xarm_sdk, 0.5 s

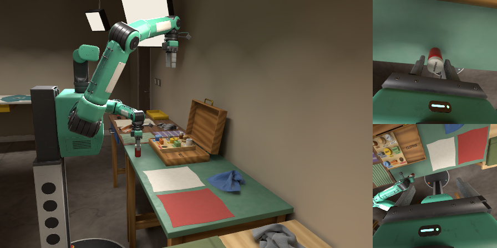R 499 -44 606, 0 0 -100, 0 -100 0, 110. L 360 256 64, -1 0 -100, 0 -100 0, 52. Base. Camera 151 -1482 648, 29 93 -24, 96 -29 3
right.set_servo_cartesian([499.1, -43.6, 605.5, 179.9, 0.1, 0.0])
right.set_gripper_position(850)
left.set_servo_cartesian([359.8, 256.1, 63.6, 179.9, 0.4, -0.2])
left.set_gripper_position(401)
base.move(0.0, 0.0, 0.0)

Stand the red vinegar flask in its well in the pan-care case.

left.set_servo_cartesian([360.7, 255.8, 57.2, 179.9, 0.3, -0.1])
left.set_gripper_position(397)
